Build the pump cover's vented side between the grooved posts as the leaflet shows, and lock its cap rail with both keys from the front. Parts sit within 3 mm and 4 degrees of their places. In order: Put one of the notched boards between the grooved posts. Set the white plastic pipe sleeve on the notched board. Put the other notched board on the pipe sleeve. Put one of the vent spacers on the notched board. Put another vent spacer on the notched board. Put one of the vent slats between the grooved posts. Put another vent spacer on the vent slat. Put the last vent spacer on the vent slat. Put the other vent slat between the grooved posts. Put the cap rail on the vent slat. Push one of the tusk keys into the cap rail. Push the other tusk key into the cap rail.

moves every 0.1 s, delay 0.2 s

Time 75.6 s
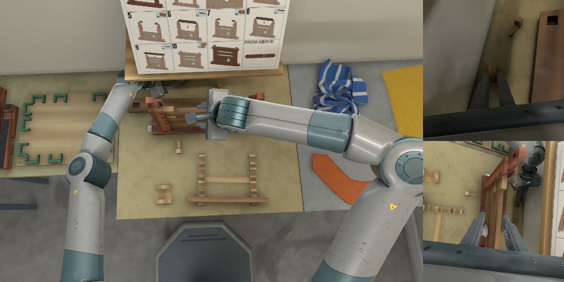C577 R495708317469590530504470595041e593630266 L468774380554576537535521409017e409709273

R575493477504504491500e550499461 L466474463507508494500
R575493477503504490503e547502461 L458473453507509494500
R574494478502504490500e543503461 L454473445505509495500
R571494479502504489500 L454475439503509496500
R562495482501504489500 L457475435501509497500
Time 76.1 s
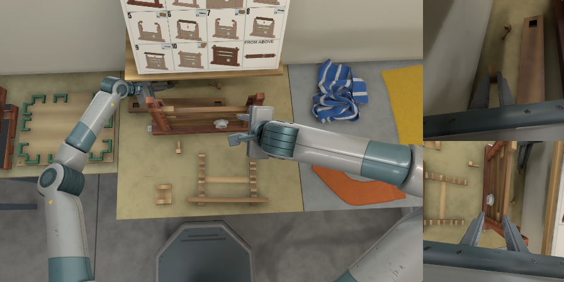C577 R525705308480590538505462592044e615627249 L459764370561569540529527408017e385711264

R552496486501504490500 L461475432499510498500
R541497489500504491500 L467474429497510500500
R532498491500504492500e508498489 L473473429495510501500e454482462
R521498494 L483472432494509502500e464479469
L492472439493509502500e473479477
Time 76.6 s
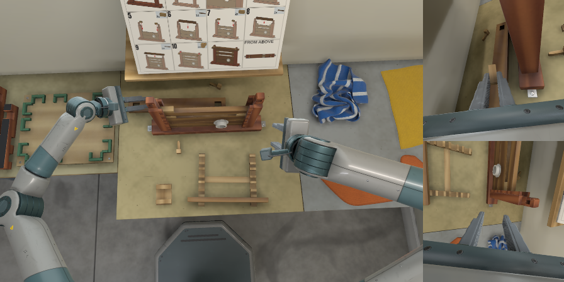C577 R549703301494591541505459591044e629630235 L441754345567566534519528406017e358710245

L501473450493508502500
L506474461494506502500
L513471467493505502500
L520466471493505503500
L532458474492504503500
